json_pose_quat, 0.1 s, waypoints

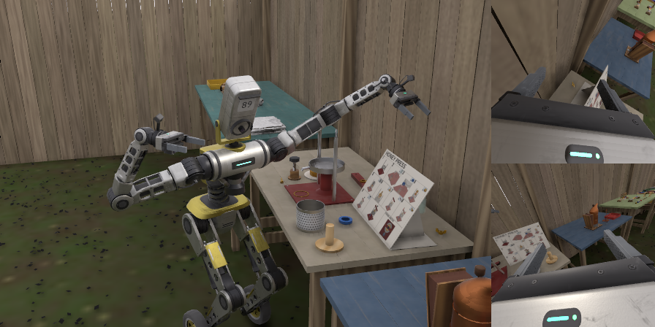R 267 -319 440, 87 48 -7, 48 -87 7, 110. L 510 612 448, 85 -1 -52, -1 -100 1, 99. Base. Camera 1715 -1088 946, -78 53 -33, 57 82 -3
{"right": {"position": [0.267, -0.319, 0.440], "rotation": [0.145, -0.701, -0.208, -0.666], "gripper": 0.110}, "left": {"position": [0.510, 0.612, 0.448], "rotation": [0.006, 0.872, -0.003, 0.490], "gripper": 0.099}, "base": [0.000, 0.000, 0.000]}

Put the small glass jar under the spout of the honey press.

{"right": {"position": [0.268, -0.318, 0.440], "rotation": [0.145, -0.702, -0.208, -0.666]}, "left": {"position": [0.503, 0.650, 0.355], "rotation": [0.031, 0.869, -0.046, 0.491], "gripper": 0.074}}
